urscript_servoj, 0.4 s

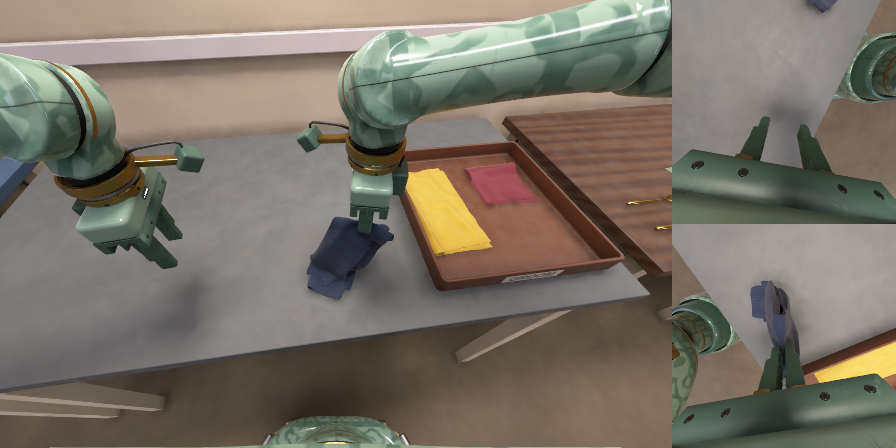R joints 120 20 -105 108 133 -92 28, 434 -46 161, -1 0 -100, 99 -12 -1, 6. L joints 122 62 -105 132 132 -104 24, 385 247 163, 0 0 -100, -98 -22 0, 40. Torso joints 257. Base. Head 0 52. Camera 176 0 485, 62 0 -79, 0 -100 0
servoj([2.0966, 0.3551, -1.8309, 1.8885, 2.3218, -1.6140, 0.4869]) # right
rq_move(241) # right
servoj([2.1260, 1.0790, -1.8410, 2.3072, 2.2961, -1.8099, 0.4134]) # left
rq_move(162) # left
set_torso([0.257])
set_base([0.000, 0.000, 0.0000])
set_head([-0.0003, 0.9061])

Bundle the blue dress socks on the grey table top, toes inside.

servoj([1.9068, 0.3217, -1.8540, 1.6320, 2.1688, -1.5861, 0.2914]) # right
rq_move(237) # right
set_base([0.000, 0.000, -0.0001])
set_head([0.0018, 0.9083])
